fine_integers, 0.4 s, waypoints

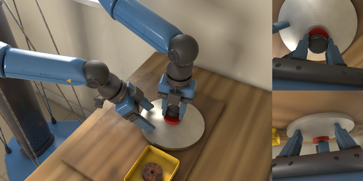R 521 27 43, 57 32 -76, -48 88 0, 75. L 585 61 64, 0 0 -100, 98 19 0, 40. Base. Camera 726 -429 627, -35 64 -69, 88 48 0
52118,2668,4251,-6063,23659,2278,7513,58479,6150,6428,19941,24251,12,3993,0,0,0

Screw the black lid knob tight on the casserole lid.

52079,2599,3544,-6109,23810,2209,7530,58664,6355,6100,27415,15302,-5,2876,22,14,3
